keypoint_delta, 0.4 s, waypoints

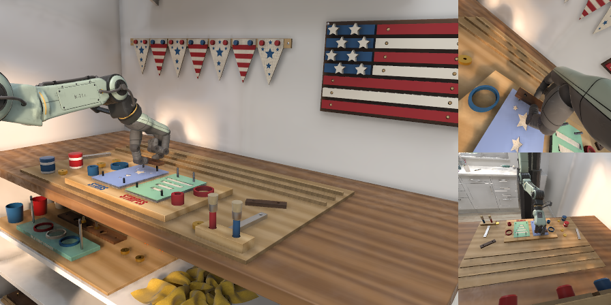R -219 328 1150, 5 100 3, 65 -6 76, 8, tips 22 37 128, 24 74 131, 8 55 75, -14 52 68. Base. Camera 380, 0 24 97, 100 -2 0

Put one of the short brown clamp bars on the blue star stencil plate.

R500511500505499506495500494t500506498i501495498m500500500r500500500 B500500500
